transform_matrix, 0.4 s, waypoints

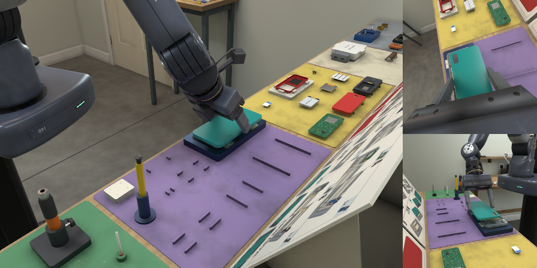R 516 165 57, 19 55 -81, 94 -33 0, 78. Base. Camera 713 -456 449, -33 77 -55, 92 38 -1
matrix: 0.270 0.944 0.190 0.516 0.769 -0.330 0.548 0.165 0.580 -0.002 -0.815 0.057; gripper: 0.078
base: 0.000 0.000 0.000

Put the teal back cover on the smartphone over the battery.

matrix: 0.270 0.945 0.185 0.497 0.769 -0.327 0.549 0.168 0.580 -0.006 -0.815 0.051; gripper: 0.072
